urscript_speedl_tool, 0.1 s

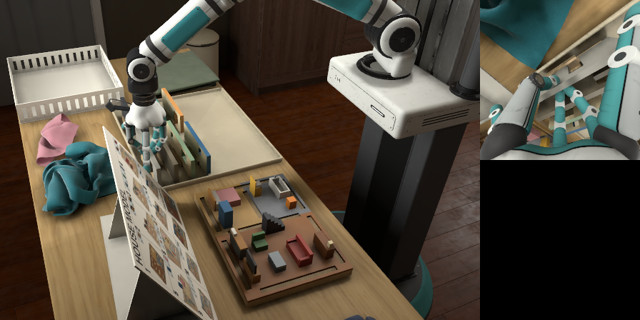R -224 794 1106, 0 100 0, 91 0 42, 11, tips 0 -15 147, 113 -37 129, 7 11 148, -8 11 148, -113 -37 129. Base. Camera 867, 2 60 80, 100 -3 0

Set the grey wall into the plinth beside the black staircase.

speedl(in_tool([0.000, 0.000, 0.000, 0.00, 0.00, 0.00]), a=5)
rq_move(255)
set_thumb([0.000, 0.069, -0.039])
set_index([-0.030, 0.000, 0.030])
set_middle([-0.030, -0.051, -0.029])
set_ring([0.032, -0.042, -0.029])
set_little([0.030, 0.010, 0.030])
set_base([0.000, 0.000, 0.00])
